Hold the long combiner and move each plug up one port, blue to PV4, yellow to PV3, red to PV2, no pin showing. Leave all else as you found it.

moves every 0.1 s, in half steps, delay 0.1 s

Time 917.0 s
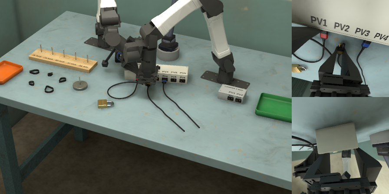C534 R502761688579560490512501599070 L512765665497600505599504485017

R449576559534510533500 L534500509497504497500
R458564549527508528500 L528502514497502497500
R470552537522506521500 L518504516
R473546533519506518500 L510504519
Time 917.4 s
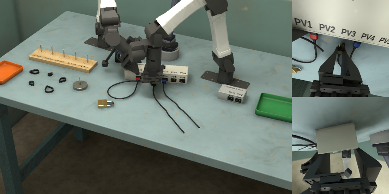C534 R503760687579560489512501599070 L516765666499600504599502484017

R473544533 L505502517
L504500515
L502498510
L501498508
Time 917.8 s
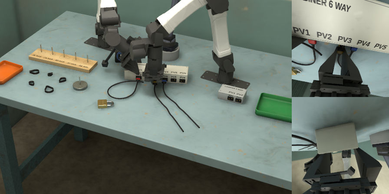C534 R503760687579560489512502599070 L517766670499600504599502484017

L502500504
hold
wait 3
L497502503500502500500
R475546533 L496504506
